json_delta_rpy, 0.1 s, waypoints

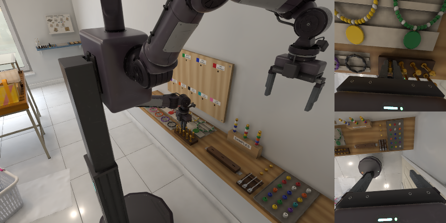R 370 -506 522, 0 0 -100, 0 -100 0, 110. L 455 82 33, 0 0 -100, 0 -100 0, 11. Base. Camera -214 -731 793, 48 71 -51, 82 -57 -2

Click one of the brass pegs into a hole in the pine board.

{"right": {"position": {"x": 0.0, "y": 0.7, "z": 0.1}, "rotation": {"roll": -0.1, "pitch": -0.1, "yaw": 0.0}}, "left": {"position": {"x": 8.4, "y": 14.7, "z": 55.0}, "rotation": {"roll": -1.0, "pitch": -6.3, "yaw": -1.2}, "grip": 0.00}, "base": {"forward": 0.0, "left": 0.4, "turn_left": 0.0}}
